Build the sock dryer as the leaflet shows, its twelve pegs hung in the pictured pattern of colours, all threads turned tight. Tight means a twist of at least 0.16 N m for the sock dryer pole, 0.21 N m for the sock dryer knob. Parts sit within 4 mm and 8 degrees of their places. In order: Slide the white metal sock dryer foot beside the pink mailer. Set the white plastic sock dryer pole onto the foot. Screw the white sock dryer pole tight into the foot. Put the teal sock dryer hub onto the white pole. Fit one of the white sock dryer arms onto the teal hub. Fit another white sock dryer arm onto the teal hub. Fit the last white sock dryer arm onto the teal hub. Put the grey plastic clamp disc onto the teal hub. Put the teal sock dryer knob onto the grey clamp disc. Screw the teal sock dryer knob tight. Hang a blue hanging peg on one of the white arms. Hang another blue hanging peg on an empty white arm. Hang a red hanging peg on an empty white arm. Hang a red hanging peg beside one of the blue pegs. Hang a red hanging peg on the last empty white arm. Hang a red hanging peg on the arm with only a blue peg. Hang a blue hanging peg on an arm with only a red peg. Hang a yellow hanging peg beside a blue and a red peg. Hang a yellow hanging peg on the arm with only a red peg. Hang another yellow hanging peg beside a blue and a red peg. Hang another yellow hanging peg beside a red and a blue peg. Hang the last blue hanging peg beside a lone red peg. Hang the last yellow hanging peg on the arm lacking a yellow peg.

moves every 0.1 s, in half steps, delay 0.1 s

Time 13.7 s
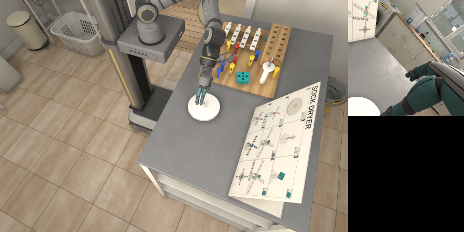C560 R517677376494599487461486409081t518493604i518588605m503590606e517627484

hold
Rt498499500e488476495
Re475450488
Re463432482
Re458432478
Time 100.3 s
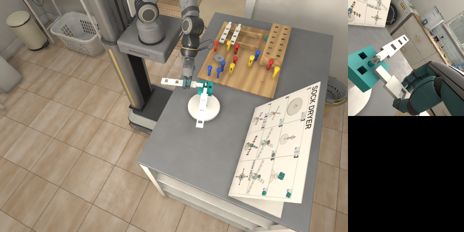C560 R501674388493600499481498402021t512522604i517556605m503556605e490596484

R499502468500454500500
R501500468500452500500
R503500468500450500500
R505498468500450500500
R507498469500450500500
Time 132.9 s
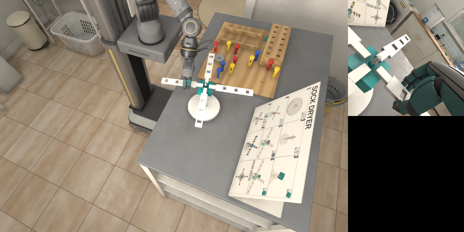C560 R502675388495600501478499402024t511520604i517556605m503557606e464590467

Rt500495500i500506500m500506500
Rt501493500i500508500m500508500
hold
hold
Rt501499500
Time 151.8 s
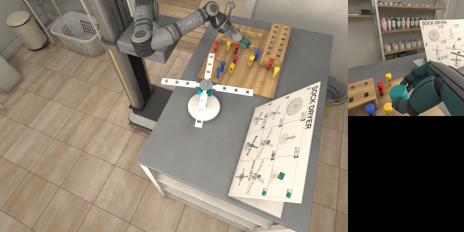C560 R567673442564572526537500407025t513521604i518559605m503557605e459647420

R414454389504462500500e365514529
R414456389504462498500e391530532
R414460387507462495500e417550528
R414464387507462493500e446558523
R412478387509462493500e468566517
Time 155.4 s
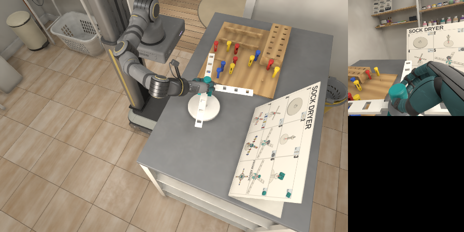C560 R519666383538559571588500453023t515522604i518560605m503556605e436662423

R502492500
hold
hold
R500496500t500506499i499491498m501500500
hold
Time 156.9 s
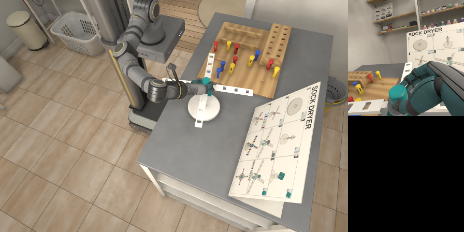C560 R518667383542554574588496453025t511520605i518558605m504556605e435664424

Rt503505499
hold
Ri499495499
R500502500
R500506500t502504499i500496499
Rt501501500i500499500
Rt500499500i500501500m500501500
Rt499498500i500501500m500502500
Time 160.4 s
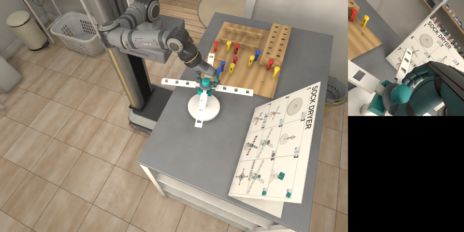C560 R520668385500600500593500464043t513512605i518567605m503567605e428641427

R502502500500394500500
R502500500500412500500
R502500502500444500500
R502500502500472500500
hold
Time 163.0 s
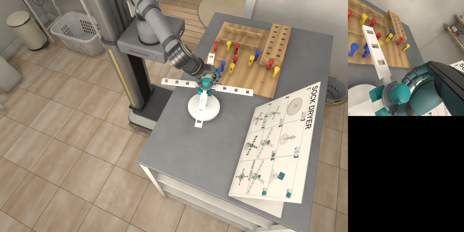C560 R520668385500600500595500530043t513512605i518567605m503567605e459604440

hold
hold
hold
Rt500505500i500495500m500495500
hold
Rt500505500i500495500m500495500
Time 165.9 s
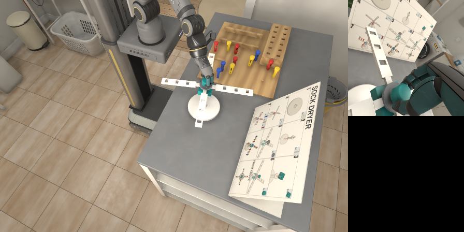C560 R519668385501600502527501404024t511519604i517557606m503555605e471590469

R506496499498634502500
R506496499498640504500
R506496501498642504500
R506498501498640504500t505513497
R508498501498622502500
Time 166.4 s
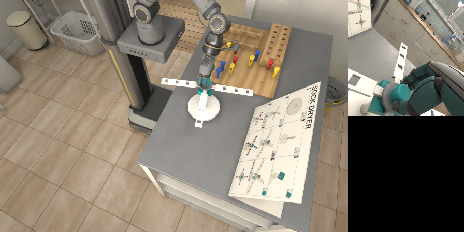C560 R519668385501600501439501421024t510519604i518556605m503554605e488598467

R508498501500598502500t505511498i499492498m500496499
R508498501500562500500t502505499i500497499m500498499
R506498499500528500500t500499500i500499500m500499500
R506498499500492500500t500498500i500500499m500500499
R504500498500460500500t500497500i500500499m500501499
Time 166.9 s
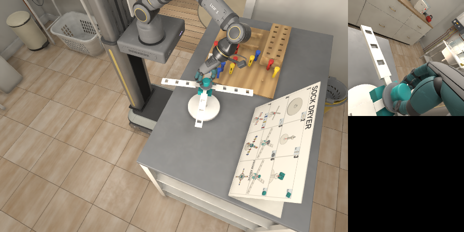C560 R520668385500600500404500473025t510519604i518558606m503557606e499611458

R504500498500424500500t500497500i500501500m500501499
R502500500500396500500t500495500i500504500m501504500
R502498500500376502500t501493500i500509500m501510500
R502498502500366502500t502495501i500509500m501511500
R502500500500364502500t502498500i499505500m500506500
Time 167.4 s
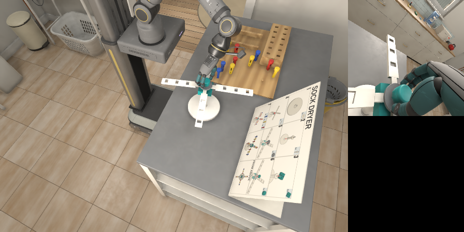C560 R520668384501600500429501429036t510514604i518563605m503562605e491600466

R502500502500364500500m500501500
R500500500500372500500
R500498500500382498500i500499500
R498498498500390498500e435488482
R498498496498396498500
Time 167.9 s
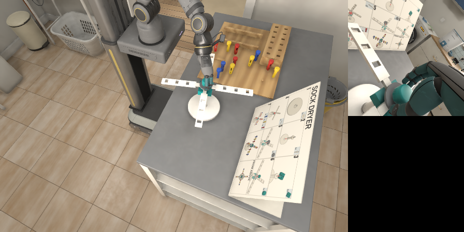C560 R520669385499600501515501401043t512512604i517568605m503568605e474591470

R499496494498400500500e447502461
R500496496498394498500
R500496496500382498500
R502496496502370496500t500505500i500495500m500495500
R504496496502364496500
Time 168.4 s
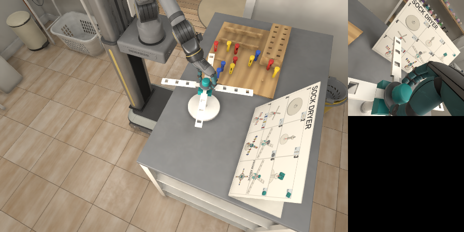C560 R520669385497600500579502439043t512512604i518567605m503568605e464591462

R502496496503374494500i500495500m500495500
R500498496502396496500t500504500i500495500m500495500
R498498498502428496500i500495500m500495500
R500500498502460498500t500499500i500495500m500495500
Ri500495500m500495500
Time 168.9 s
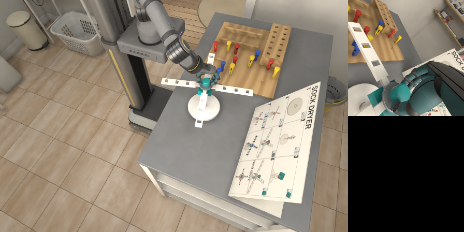C560 R520668385500600499599501516030t513517604i518560605m503560605e461601445

Ri500499500m500495500
Rm500495500
Ri500501500m500495500
R500500500500504500500t500503500i500496499m500499499
R500500500500522500500t501508499i500493498m500498498
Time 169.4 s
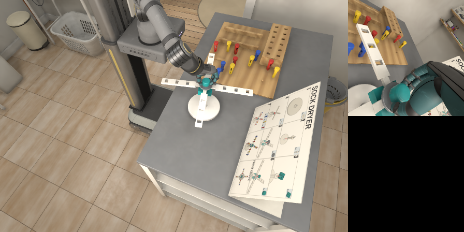C560 R520668384500600500597500523028t512515604i518559606m503554606e461602443

R500498500500546500500t501513498i500490498m500496498
R500498500500580500500t501510498i500493498
R500498500500608500500
R500498502500626500500t502510498i499493498
R500498502500630500500t502512498i499492498
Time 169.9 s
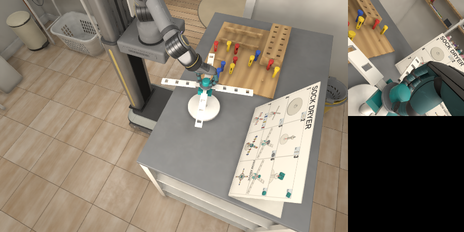C560 R520668384500600500597501477025t511517604i518556605m503553605e461596451

R500498502500624500500t503514497i499491498m500496498
R502498502498614500500
R504498502498606500500e545490552
R506498503498602500500t503512498
R506498503498604500500
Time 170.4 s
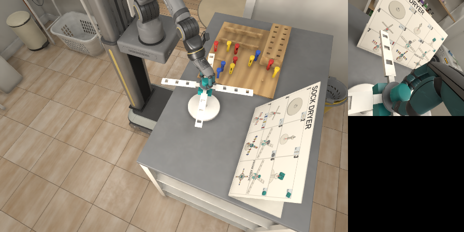C560 R519669384499600501548502412024t511518604i518557605m503554605e467590466

R504496500498612500500
R504496500496622502500
R506496501496632502500
R506496501496636504500
R506496501498638502500
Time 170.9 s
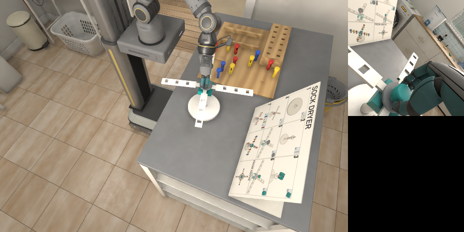C560 R519669385501600501467501406025t511518604i518557605m503555605e479593469

R506496501498638502500
R508498501500624502500
R508498501500602502500t505512497
R506498501500568502500t503506499i500495499m500497499
R506498501500534500500t499499500i500499500m500499500
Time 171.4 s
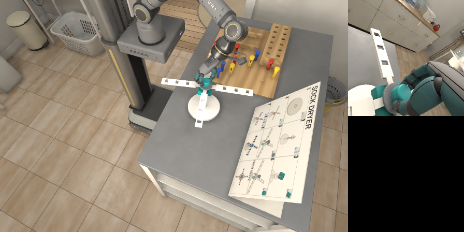C560 R519668384500600500406500465024t512520604i518557606m503556606e497607460

R506498501500498500500t499497501i500501500m500500499
R504500500502466500500t499497500i500501499m500500499
R504500500502432500500t499496500i500501499m500500499
R502500500500400500500t500496500i500503500m500502500
R502498500500378500500t501493500i500510500m501510500
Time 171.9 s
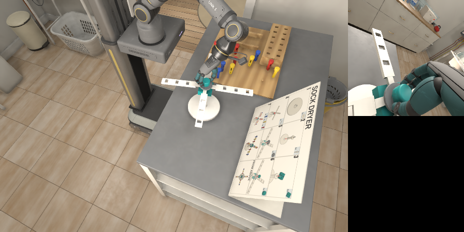C560 R520668384500600500412500453031t511516604i518559605m502559605e497607460

R500498502500368500500t501496500i500508500m501511499
R502500502500366502500t502498500m501507499
R502500502500364500500m501502500
R502500502500370500500m500499500
R500498500500380498500
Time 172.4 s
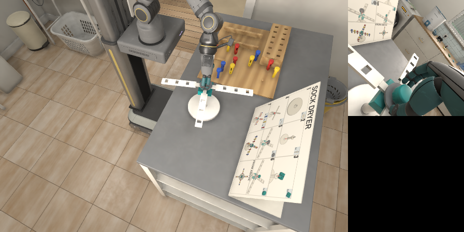C560 R520669385500600501486501401044t512511604i518568605m504568605e480593469

R498498498498390498500m500499500
R498498496498396498500e442494474
R499498494498400498500
R499496494500396500500
R501496494500386498500
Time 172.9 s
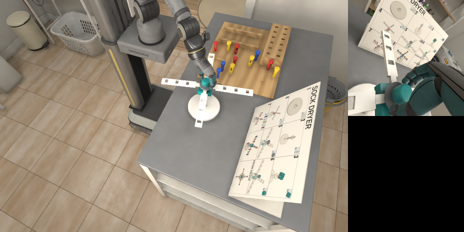C560 R520669385498600500560501420043t513511604i518568605m503567605e467590467

R502496496502374496500t500505500i500495500m500496500
R504496496503366494500m500495500e471544403
R502496496503370494500t500505500i500495500
R500498498502390496500t500504500i500495500m500495500
R498498498502420496500t500504500i500495500m500495500
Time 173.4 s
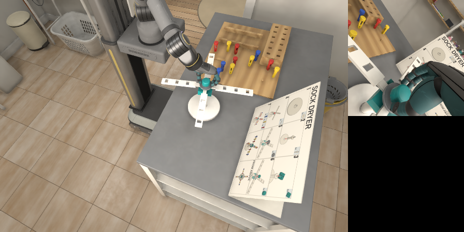C560 R520668385499600499600501496034t513516604i518563605m504563605e461596452

R500500500502454498500t500504500i500495500
R500500500t500501500i500495500m500495500
Rt500499500i500499500m500495500
hold
Rt500502500i500498500m500501500
Rt500508499i499494499m500500499
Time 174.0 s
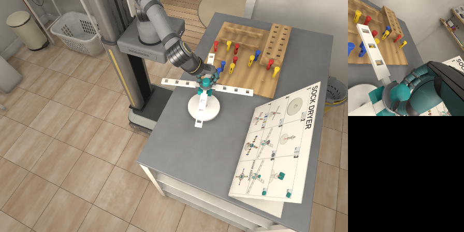C560 R520668385500600500597500523028t513517605i518558606m503556605e461602443

R500500498500518500500t500510498i499493498m500498499
R500498498500540500500t500507499i500495499
R502498500500574500500i500495499
R502498500500604500500t501508498i500494498
R502498502500622500500t502509498i499493498m500498499
R500498502500630500500t503511497i499493498
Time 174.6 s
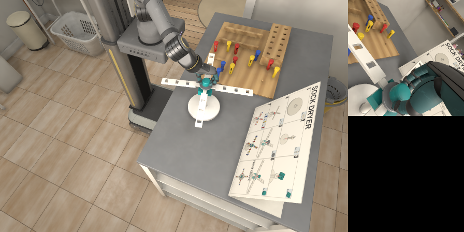C560 R520668384500600500599501490024t512519605i518556605m503555605e461597451

R500498502498626500500t503513497i499492498m500498499
R502498502498616500500t504513497
R504498502498606498500i500491498e541488554
R506498503498600498500
R506496501498598500500m500497499
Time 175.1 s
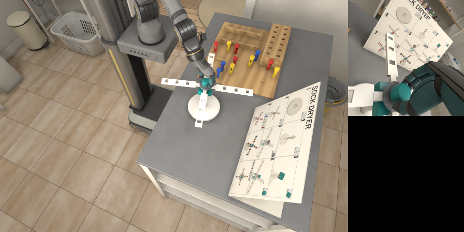C560 R519669385499600501556501417023t511520604i517557605m503555604e466590466

R506496501498602500500
R506496499498614502500
R506496499498626502500
R506496499498634504500t506512497i499490497
R506496499498638504500
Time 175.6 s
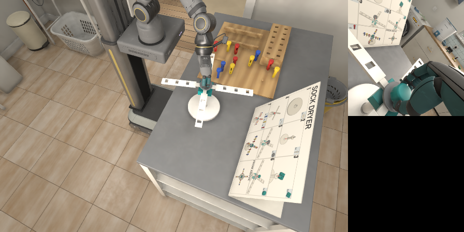C560 R519669385501600502484502401023t511520604i518557605m503555604e478592469

R506496499498638502500
R508496499498632502500
R506496501498612502500
R506498501500584502500t504508499i500494499m500498500
Rt501502500i500498500m500499500
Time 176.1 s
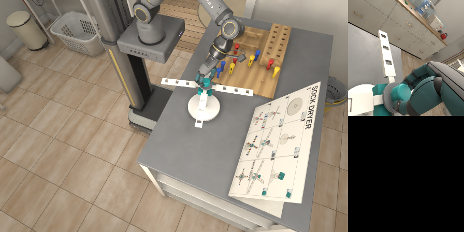C560 R519669385501600500411501455023t511520604i517557605m503556605e496606461

R504498498500514500500t500498500i500499500m500500499
R504498498500478500500t500498500i500500499m500500499
R504500498500448500500t500497500i500501499m500501499
R504498498500412500500t500497500i500502500m500502500
R502498500500386500500t500493500i500507500m501508500
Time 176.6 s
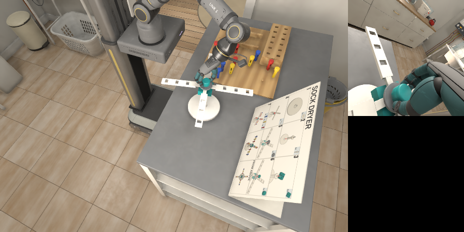C560 R520669384500600500407500463028t511518604i517559605m502558605e497608459

R502498500500370502500t501494500i500508500m501510500
R500500502500366502500i500506500m501508500
R502500502500364502500t502498500i500502500m500503500
R500500502500366500500
R500500502500376500500m500499500
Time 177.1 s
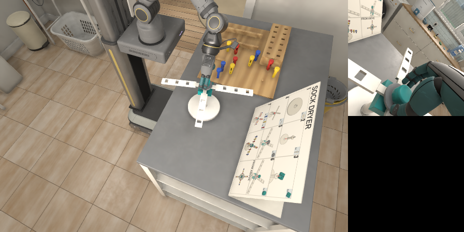C560 R520669385500600501469500405043t512512604i517567605m503568605e482594469

R498498500500386498500
R498498498500394498500e440492478
R499498494498398498500
R499498494498398500500e450506455
R501496494500388498500
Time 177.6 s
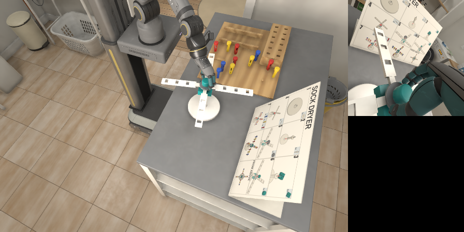C560 R520669385499600501549502413043t513512604i517567605m503567605e468590467

R502496496502378498500t500502500i500498500m500498500
R504494496502368496500t500505500i500495500m500495500
R504496496503366494500
R502496498503382494500t500505500i500495500m500495500
R498498498502406496500i500495500m500496500
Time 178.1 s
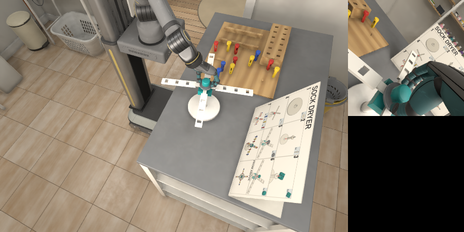C560 R520669385498600499598502480036t513515604i517563605m503564605e461595453

R498498498502440498500t500499500i500495500m500496500
Ri500495500m500496500
Ri500495500m500496500
R500500500i500499500m500496500
Rm500496500
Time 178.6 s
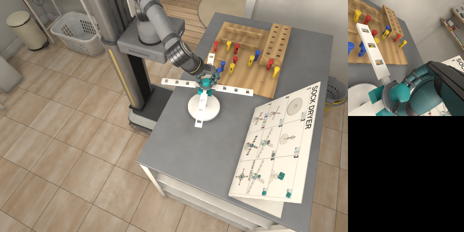C560 R520668385500600500597501523030t513515604i517558606m503558605e461602443

Rm500496500
Rm500496500
Rt500503500i500497499m501500500
R500500500500508500500t500508499i500494498m500499499
R500500500500528500500t501513498i500491498m500497498
R500500500500556500500t501511498
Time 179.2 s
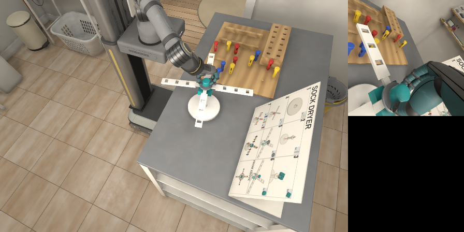C560 R520668385500600500597500523026t513517604i518557605m504554605e461602443

R500498500500590500500i500491498m500496499
R500498500500614500500
R500498500500628500500t502512498i499491498
R500500502498628500500
R500500502498618500500
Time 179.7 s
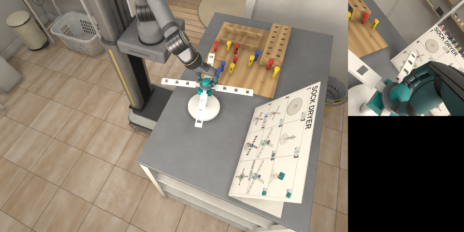C560 R520669384499600501593501463024t512518604i518556605m503553605e462594456

R502500502498608498500
R504498502498602498500
R506498503498602498500e549498535
R506498503498604500500
R506498501498614502500
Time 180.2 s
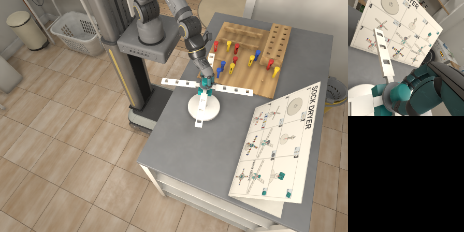C560 R519669384500600502538501408024t512519604i518556606m503554605e468590468

R506498501498624502500
R506498501498632502500t505511498i500489497m501495498
R506498501498636502500
R506498501498638504500
R508498501498636504500
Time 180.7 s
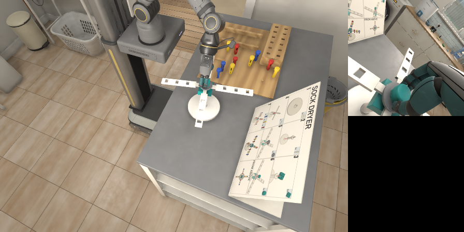C560 R519669385501600501454502411024t511518604i518556606m503554605e483595467

R508498501500620502500
R508498501500596502500t505511498i499492498m500496499
R508500499500560500500t502504499i500496499m500498499
R508500499500528500500t500499500i500500499m500500499
R506500499500492500500t500498500i500501500m500500499
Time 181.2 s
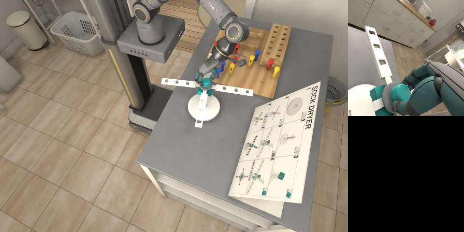C560 R519669385500600500405500470025t511519604i518557606m503555606e498609458

R506500499500460500500t500497500m500501500
R504500500500424500500t500497500i500501500m500501500
R504498500500396500500t500495500i500504500m501504500
R502498500500376502500t501493500i500510499m501510499
R502498500500366502500t501496500m501511499
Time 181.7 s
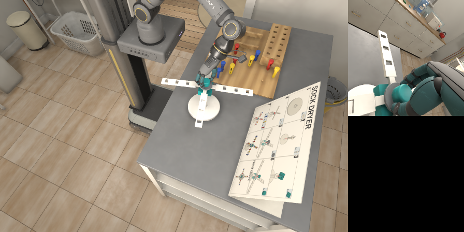C560 R520669384501600500418500443032t511515604i518560606m503559606e494603462

R502500502500364502500i500505499m500507499
R502500502500364500500t501500500i500501500m500501500
R500500502500372500500
R500500500500382498500t501501500
R498498498500392498500e437490484
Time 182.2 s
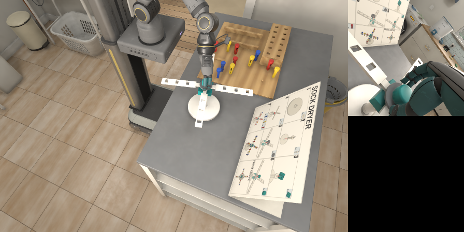C560 R520669385499600501499501400044t512511604i518568605m504568605e476592470

R498498496500398500500
R497496494498402500500
R500496496500396498500
R502498496500386496500e460518434
R504498496502372496500t500505500i500495500m499495500
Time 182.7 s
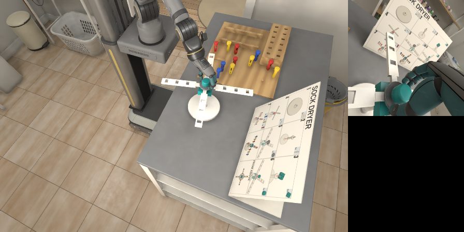C560 R519669385498600500567502426043t513512604i518568605m504567605e465591465

R504496496502366496500
R502496496502372496500i500495500
R500496498502394496500t500504500i500495500m500496500
R498498498502422496500i500495500m500496500
Rt500504500i500495500m500496500
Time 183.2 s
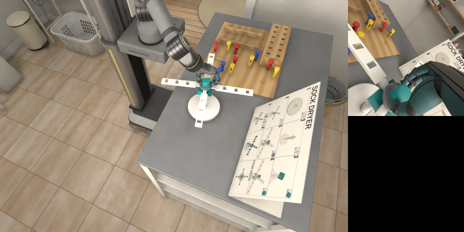C560 R520669385499600499600501504033t513516604i518562605m503562605e461599447

Rt500498500i500495500m500496500
Ri499500500m500496500
Ri500501500m500496500
Rm500496500
Rm500496500
R500500500500508500500t500504500i500497500m500499500
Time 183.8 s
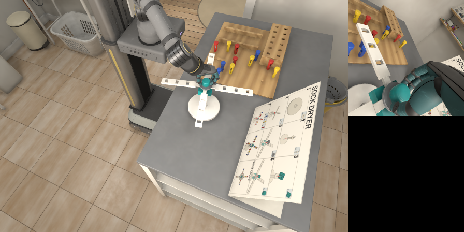C560 R520669385500600500597500523030t513515604i518559606m503555605e461602443

R500500500500526500500t500510499i500493499m500498499
R500500500500556500500t500513498i499491498
R500498500500590500500t501509498i499494498
R500498500500614500500t501510498i499493498m501495498
R500498500500628500500
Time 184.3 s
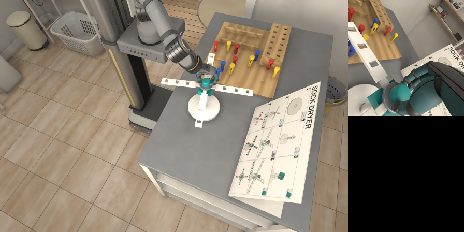C560 R520669385500600500600500497026t512518604i518557605m503555605e460598449

R500500500500628500500t502512498i500492498
R500498500498618500500t503513497i500491498m500494498
R502498502498608500500t503514497
R504498502498600500500
R504498502498600500500e549500535
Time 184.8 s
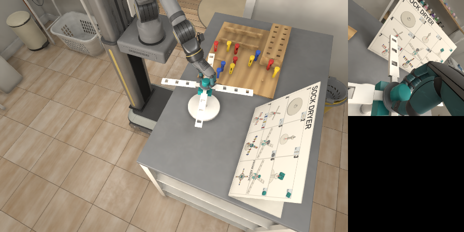C560 R520669385499600501563501422025t512519604i518557605m503555605e465591465

R504498500498600500500
R504498500498610500500
R504498500498620502500
R504496498498632502500
R506496501498636504500
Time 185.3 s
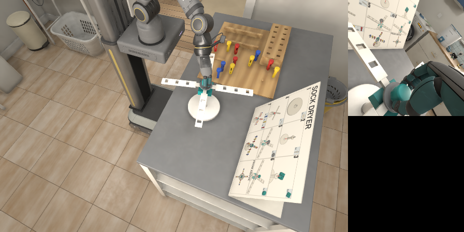C560 R519669385501600502493502400025t512519604i518557605m503555605e476592469

R506496501498638504500
R506498501498636504500t505513497
R506498501500622502500
R506498501500600502500t505512498i499492498
R506498501502564500500t501505499i500496499m500497499
